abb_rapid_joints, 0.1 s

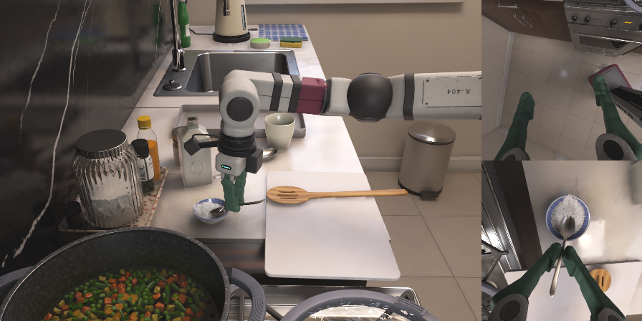R joints 33 72 38 -125 95 27, 402 -607 52, 2 -6 -100, -91 -40 0, 5. L joints 41 120 121 -57 89 20, 291 286 330, 41 0 -91, -29 -95 -13, 100. Torso joints 765. Camera 857 -92 542, -58 -64 -50, -73 68 -1
T_ROB_R: MoveAbsJ [32.8,71.8,38.3,-125.3,95.1,26.7], vmax, fine, tool0;
T_ROB_R: g_MoveTo 4.9;
T_ROB_L: MoveAbsJ [41.5,120.0,121.1,-57.5,89.3,20.2], vmax, fine, tool0;
T_ROB_L: g_MoveTo 100.0;
Set_torso [764.6];

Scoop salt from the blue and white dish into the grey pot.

T_ROB_R: MoveAbsJ [24.5,73.3,49.6,-122.2,89.5,34.1], vmax, fine, tool0;
T_ROB_R: g_MoveTo 0.0;
T_ROB_L: MoveAbsJ [41.4,120.0,121.1,-57.5,89.3,20.2], vmax, fine, tool0;
